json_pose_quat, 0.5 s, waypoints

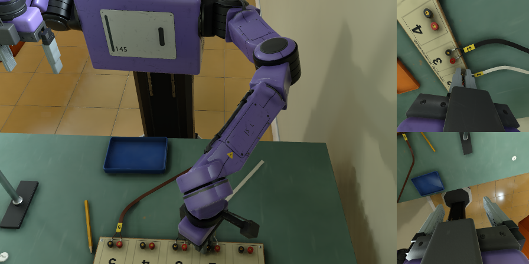R 391 -165 269, 0 0 -100, 0 -100 0, 94. L 647 226 37, 0 -1 -100, -87 50 -1, 11. Base. Camera 962 253 722, -67 -7 -74, -10 99 -1
{"right": {"position": [0.391, -0.165, 0.269], "rotation": [0.000, -1.000, -0.001, 0.000], "gripper": 0.094}, "left": {"position": [0.647, 0.226, 0.037], "rotation": [0.001, -0.500, 0.866, -0.003], "gripper": 0.011}, "base": [0.000, 0.000, 0.000]}

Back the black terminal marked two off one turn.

{"right": {"position": [0.390, -0.165, 0.270]}, "left": {"position": [0.661, 0.228, 0.037], "rotation": [0.002, -0.925, 0.381, -0.002], "gripper": 0.000}}
